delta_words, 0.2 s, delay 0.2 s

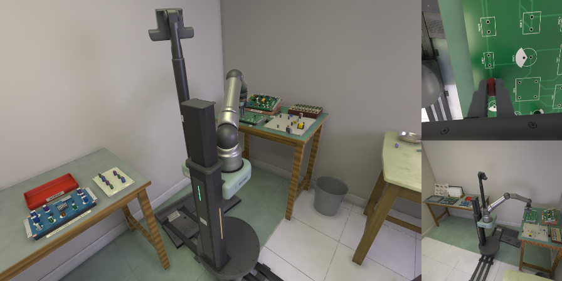R 214 566 1449, 0 100 0, 66 0 75, 10. Base. Camera 607, -4 47 88, 100 8 0

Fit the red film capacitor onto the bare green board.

R left 24 down 3 away 19 tipaway 0 close 9 B500500500
